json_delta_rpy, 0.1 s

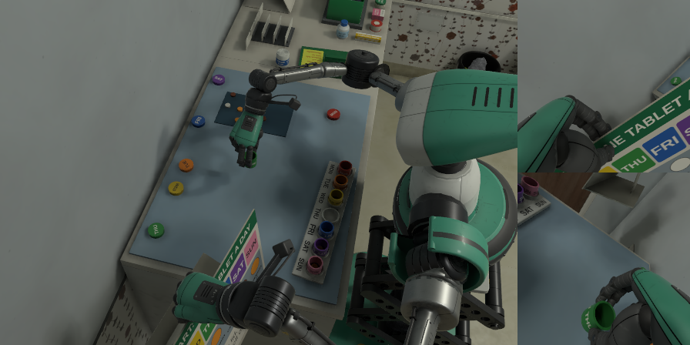R 551 -90 104, 1 0 -100, 16 99 0, 30, tips 15 25 124, 24 70 126, 6 70 125, -10 43 56, -22 42 51. L 495 461 365, 14 -2 -99, -97 20 -14, 0, tips 14 -39 124, 24 -53 125, 5 -53 125, -10 -43 56, -22 -42 51. Base. Camera 335 755 1172, 13 -59 -79, -97 -25 2

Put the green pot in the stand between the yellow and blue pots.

{"right": {"position": {"x": -14.1, "y": 4.5, "z": 0.0}, "rotation": {"roll": -0.1, "pitch": 0.0, "yaw": 4.1}, "grip": 0.16, "thumb": {"thumb_x": -0.9, "thumb_y": -0.9, "thumb_z": 1.1}}}
